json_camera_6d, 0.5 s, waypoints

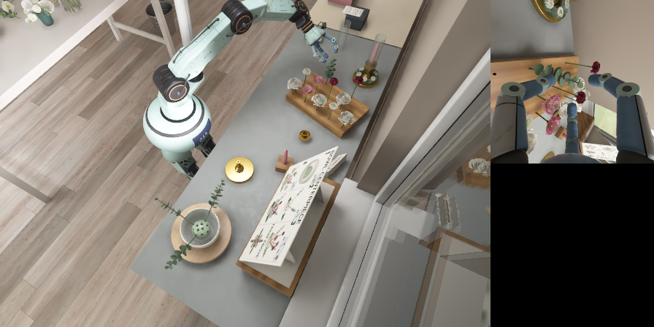R 399 -519 1442, 65 71 25, 4 29 -96, 58, tips 0 -38 146, 32 18 146, -32 18 147. Base. Camera 1236, -7 -50 -87
{"arm": {"position": [0.399, -0.519, 1.442], "rotation": [0.755, -0.636, -0.159, 0.043, 0.291, -0.956], "gripper": 0.058, "thumb": [0.000, -0.038, 0.146], "index": [0.032, 0.018, 0.146], "middle": [-0.032, 0.018, 0.147]}, "base": [0.000, 0.000, 0.000]}

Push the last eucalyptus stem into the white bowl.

{"arm": {"position": [0.416, -0.477, 1.480], "rotation": [0.759, -0.633, -0.151, 0.048, 0.286, -0.957], "gripper": 0.058, "thumb": [0.000, -0.038, 0.146], "index": [0.032, 0.018, 0.146], "middle": [-0.032, 0.019, 0.146]}, "base": [0.000, 0.000, 0.000]}
